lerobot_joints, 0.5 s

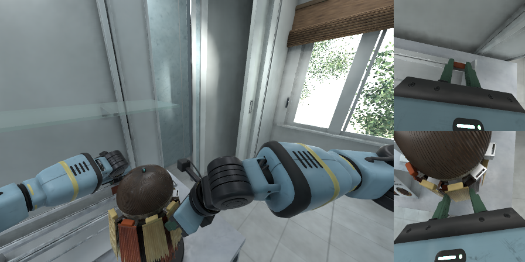R joints 129 28 -93 119 76 -58 42, 465 27 264, 33 50 -80, 83 -56 -1, 46. L joints 115 30 -97 61 52 -71 -101, 750 343 162, 50 40 -77, 61 -79 -1, 27. Torso joints 392. Base. Camera 212 -7 597, 94 -7 -34, -7 -100 0
{"right_j1.pos": 128.9, "right_j2.pos": 28.4, "right_j3.pos": -92.8, "right_j4.pos": 119.2, "right_j5.pos": 76.2, "right_j6.pos": -57.8, "right_j7.pos": 41.8, "right_grip.pos": 41, "left_j1.pos": 115.2, "left_j2.pos": 29.9, "left_j3.pos": -96.7, "left_j4.pos": 61.1, "left_j5.pos": 52.2, "left_j6.pos": -70.5, "left_j7.pos": -101.1, "left_grip.pos": 24, "t1.pos": 392.1, "forward.pos": 0.0, "left.pos": 0.0, "turn_left.pos": 0.0}

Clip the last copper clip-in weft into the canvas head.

{"right_j1.pos": 128.9, "right_j2.pos": 28.4, "right_j3.pos": -92.7, "right_j4.pos": 119.2, "right_j5.pos": 76.4, "right_j6.pos": -57.9, "right_j7.pos": 41.7, "right_grip.pos": 55, "left_j1.pos": 116.2, "left_j2.pos": 30.2, "left_j3.pos": -96.2, "left_j4.pos": 61.6, "left_j5.pos": 52.7, "left_j6.pos": -71.7, "left_j7.pos": -101.8, "left_grip.pos": 13, "t1.pos": 392.1, "forward.pos": 0.0, "left.pos": -0.1, "turn_left.pos": 0.0}
